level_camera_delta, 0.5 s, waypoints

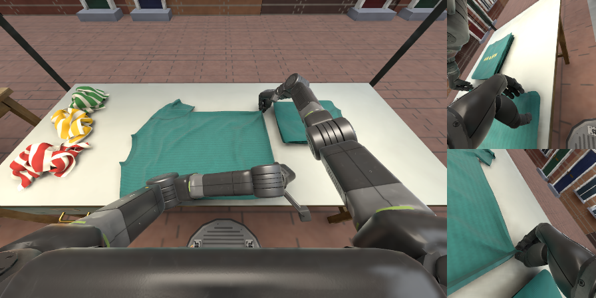R 207 546 615, -2 100 2, -64 -3 77, 0, tips 15 38 125, 22 52 126, 4 48 126, -13 47 122, -27 49 109. L 193 522 184, 0 100 1, -79 1 -62, 49, tips 15 -15 124, 21 -79 126, 4 -79 126, -12 -79 121, -28 -81 109. Base. Head 0 54. Camera 1369, 0 83 55, 100 0 0

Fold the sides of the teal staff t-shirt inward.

R500500500500501500501t505534484i497481491m501490494r500500500l500500500 L431451531500500500502t500501500i500499500m500499500r500499500l500499500 E499500
